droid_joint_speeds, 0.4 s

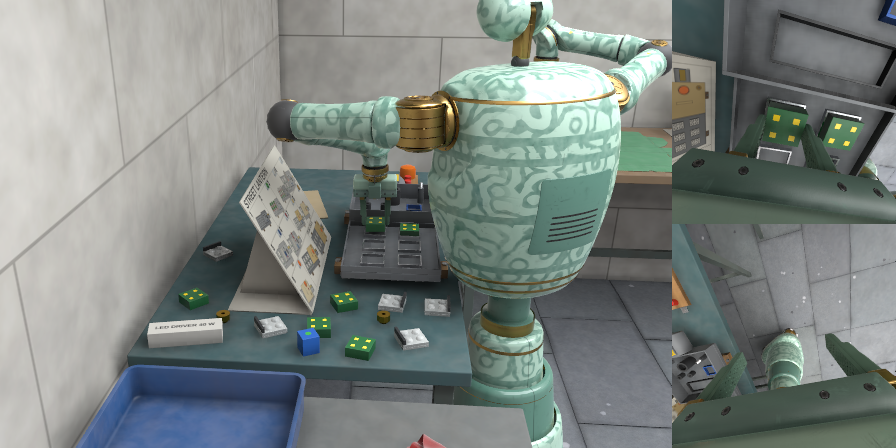R joints 127 71 -113 105 -117 116 -156, 420 -399 309, 1 0 -100, -50 -87 -1, 110. L joints 90 42 -112 120 97 -81 74, 366 162 85, 0 -4 -100, -51 -86 3, 49. Torso joints 398. Base. Camera -1138 979 792, 84 -39 -39, -42 -91 0

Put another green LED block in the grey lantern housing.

[0.00, 0.00, 0.00, 0.00, 0.00, 0.00, 0.00, 0.00, -0.07, 0.03, 0.00, -0.01, -0.10, 0.06, -0.03, 0.65, 0.000, 0.000, 0.000, 0.000]
